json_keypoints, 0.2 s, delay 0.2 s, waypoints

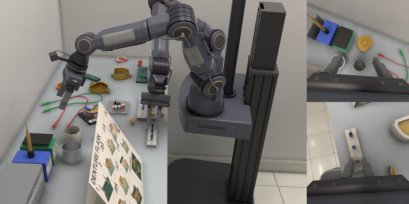R 255 293 797, 2 47 -88, 100 -5 0, 23. L 557 448 958, 41 18 -89, 41 -91 0, 81. Camera 78 1573 1640, 12 -86 -50, -99 -16 3
{"right": {"points": [252.9, 237.0, 903.0, 233.7, 294.2, 797.1, 276.6, 292.1, 796.9]}, "left": {"points": [507.8, 426.5, 1065.4, 577.9, 402.2, 958.4, 536.7, 494.4, 958.2]}}

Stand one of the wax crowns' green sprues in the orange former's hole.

{"right": {"points": [252.5, 236.6, 907.5, 241.4, 293.6, 801.6, 268.3, 292.3, 801.5]}, "left": {"points": [506.7, 426.1, 1064.8, 577.6, 402.1, 958.3, 537.0, 494.6, 958.2]}}
